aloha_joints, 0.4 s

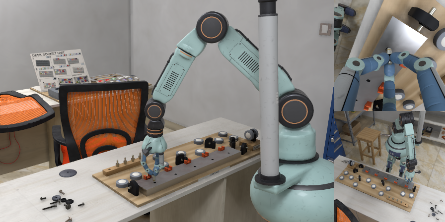R joints -36 36 111 -11 26 45, 361 276 89, 2 0 -100, 100 -1 2, 3, tips 0 -9 146, 9 5 146, -8 5 146. Torso joints 284. Base. Camera -651 1129 748, 71 -64 -30, -67 -75 2
[-0.625, 0.634, 1.939, -0.183, 0.457, 0.790, 0.02, 0.000, -0.009, 0.146, 0.009, 0.005, 0.146, -0.008, 0.005, 0.146, 0.284, 0.000, 0.000, 0.000]

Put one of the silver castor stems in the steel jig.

[-0.634, 0.640, 1.970, -0.292, 0.401, 0.896, 0.00, 0.000, -0.004, 0.143, 0.002, 0.001, 0.143, -0.002, 0.001, 0.142, 0.284, 0.000, 0.000, 0.000]
